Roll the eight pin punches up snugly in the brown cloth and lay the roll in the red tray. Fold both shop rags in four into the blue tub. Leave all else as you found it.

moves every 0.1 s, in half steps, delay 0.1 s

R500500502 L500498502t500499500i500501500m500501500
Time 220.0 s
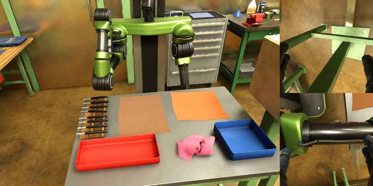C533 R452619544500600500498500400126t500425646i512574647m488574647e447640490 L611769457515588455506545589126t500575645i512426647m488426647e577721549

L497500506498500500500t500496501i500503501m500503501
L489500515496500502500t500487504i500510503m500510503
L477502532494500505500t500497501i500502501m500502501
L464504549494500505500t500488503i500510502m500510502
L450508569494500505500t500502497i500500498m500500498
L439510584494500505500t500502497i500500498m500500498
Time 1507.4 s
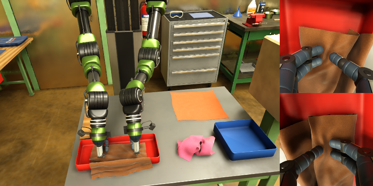C533 R457674395500600505499495600006t500489643i512512644m488512645e435599492 L492674399500600500513500401007t500512643i512487645m488487645e509612501

Rt500489505i500507503m500507503 Lt500502502i500499501m500500501
R500496504t500491505i500506503m500506503 Lm500499501
Rt500492504 Lt500504502i500497502m500497502
Rt500501502i500497501m500496501 L498500504t500499502i500501502m500501502
R499502506 L498500504i500502501m500502501
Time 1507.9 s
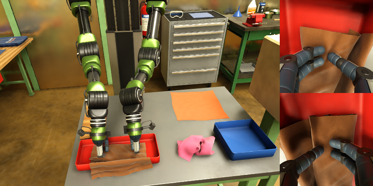C533 R457673396500600505499495600010t500487644i512514646m488515646e435599493 L492673399500600500513500401005t500511644i512488645m488489645e509612501

R499502508t500503501i500495500m500495500 L499500506t500498501i500504500m500504500
R499500508t500503501i500495500m500494500 L499500508t500496501i500505500m500505500
Rt500504501i500495500m500494500 Lt500496500i500505500m500505500
Rt500505500i500496500m500494500 Lt500495500i500505500m500505500
Rt500506500i500496501m500494500 L500500504t500494500i500505500m500505500
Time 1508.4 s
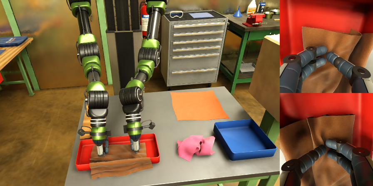C533 R457673396500600505499495600000t500492646i512507646m488507647e434600493 L491673399500600500513500401000t500507646i512493647m488494646e509613501

Rt500505500i500496501m500495500 Li500505500m500505500
Ri500495500 Lt500495498i500504499m500503499
Rt500511495i500493497m500490496 Lt500486492i500512495m500511495
Rt500520489i500486493m500484492 Lt500478487i500518491m500518491
Rt500526483i500481489m500479488 Lt500476485i500520489m500519490
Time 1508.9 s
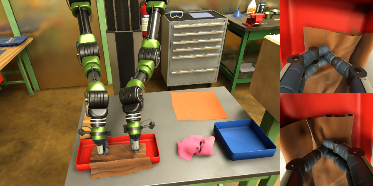C533 R457673396500600505499495600000t500495647i512503647m488503648e434600493 L491673400500600500513500401000t500503646i512496647m488496647e509613502

Rt500524485 Lt500478486
Lt500479487
hold
Li500519490
R498494502 L500498502
R498488502 L500492502
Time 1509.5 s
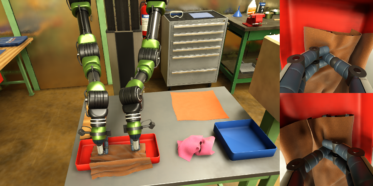C533 R457674396500600505499495600000t500499645i512501646m488501647e434600493 L491673400500600500513500401000t500501644i512497647m488498646e509613502

R498480504 L500484502
R500476504 L500476502
R500476504 L500476504
R500478504 L500478504
hold
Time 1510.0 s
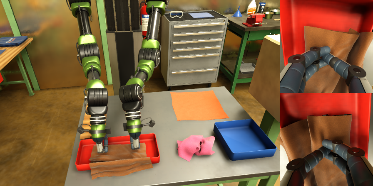C533 R457670396500600505499495600000t500499645i512501646m488501647e434601494 L491670400500600500513500401000t500500644i512498646m488498646e509613502

Rt500496501i500503501m500503500 Lt500504501i500498500m500498500
Lt500505501
Ri500502500
Lt500496498i500504498m500504498
Lt500494498i500505498m500505498
Rt500500499i500499499m500499499 Lt500498499i500502499m500502499
Rt500499500i500499500m500500499 Lt500501500i500501500m500501500
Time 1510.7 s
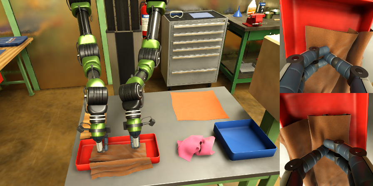C533 R457669396500600505499495600000t500496645i512504646m488503646e434602494 L491669400500600500513500401000t500503645i512497646m488497646e509613502

Rt500501500 Li500500499m500499500
Ri500499500m500499500 Lm500501500
Rm500499500 Lt500499500m500501500
Rt500500499m500499500 Li500501500
Rt500499500i500500499m500500499
hold
Rt500501500i500499500m500499500 Lt500501500i500501500m500500499
Rt500502500i500498500m500498500
Ri500499500m500499500
Rt500499500i500500499m500500499 Lt500499500m500501500
Ri500501500m500501500 Lt500499499i500501499
Ri500499500
Rt500501500m500499500
Rt500501499
Lt500499500
Rt500500499
Rt500501500
Ri500499499
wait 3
